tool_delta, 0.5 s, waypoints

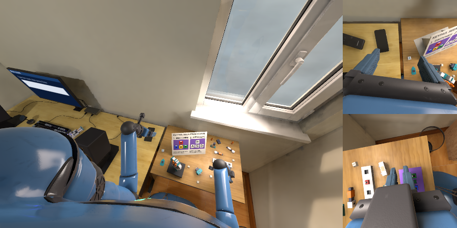R 403 884 174, 54 83 -14, -26 1 -97, 18. L -159 671 423, 25 85 47, 88 1 -48, 94. Base. Camera 1711, 0 76 65, 100 0 0

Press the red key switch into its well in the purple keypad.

R501398509499501501500 L500500501 B500500500
